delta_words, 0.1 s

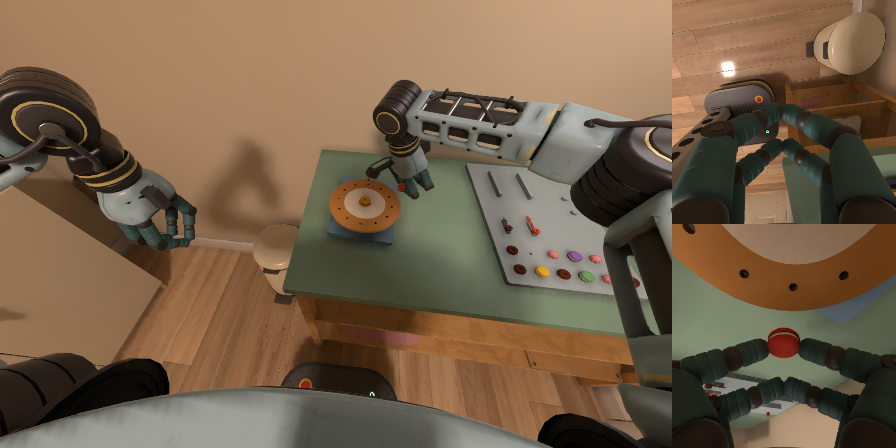R 189 391 416, 37 92 12, -32 1 95, 19, tips 19 -18 109, 19 18 109, -19 6 108, -19 -6 108. L -285 334 228, 1 100 0, 28 -1 96, 0, tips 18 5 130, 19 -8 130, -19 -8 130, -19 5 130. Base. Camera 460, 0 80 60, 100 0 0

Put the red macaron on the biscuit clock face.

R left 43 away 28 ccw 19 close 15t500502499i500496498m500498499r500502499 L right 0t500498499i500503498m500504498r500496499 B500500500
